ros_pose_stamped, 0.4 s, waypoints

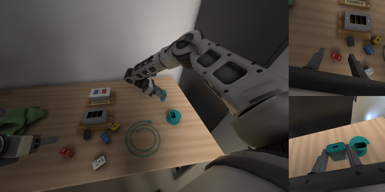R 469 -321 244, -35 -75 -57, -93 37 8, 46. L 414 216 270, 49 -22 -85, -42 -91 0, 62. Base. Head -25 42. Camera 116 -36 625, 67 -32 -67, -43 -90 0
right_pose: {position: {x: 0.4693, y: -0.3210, z: 0.2441}, orientation: {x: 0.510, y: -0.724, z: 0.232, w: 0.403}}
right_gripper: {position: 0.0456}
left_pose: {position: {x: 0.4136, y: 0.2155, z: 0.2705}, orientation: {x: 0.938, y: -0.207, z: 0.272, w: 0.059}}
left_gripper: {position: 0.0619}
base: {forward: 0.0000, left: 0.0000, turn_left: 0.000}
head: {pan: -0.443, tilt: 0.733}

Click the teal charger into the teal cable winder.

right_pose: {position: {x: 0.4631, y: -0.3339, z: 0.2508}, orientation: {x: 0.475, y: -0.714, z: 0.285, w: 0.428}}
right_gripper: {position: 0.0355}
left_pose: {position: {x: 0.4139, y: 0.2147, z: 0.2703}, orientation: {x: 0.938, y: -0.207, z: 0.272, w: 0.059}}
base: {forward: 0.0005, left: -0.0001, turn_left: -0.001}
head: {pan: -0.440, tilt: 0.733}
